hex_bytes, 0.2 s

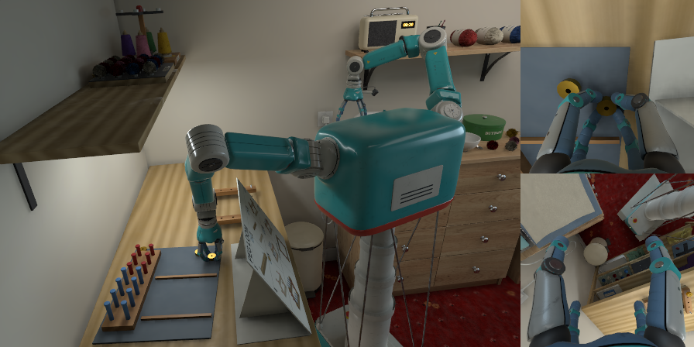R 374 483 1512, 0 100 0, -90 0 -43, 126, tips 0 -73 123, 72 0 123, 0 72 123, -72 0 123. L -199 769 966, 0 100 0, 70 0 72, 24, tips 0 17 124, 19 0 124, 0 -21 123, -19 0 124. Base. Camera 792, -2 44 90, 100 5 0

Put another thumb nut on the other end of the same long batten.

8008008008008008000008008008008008008008008008008008008008037FE7BA800800800EFA8007AE7CD78E8007B480086E7BF8848007B5800800800
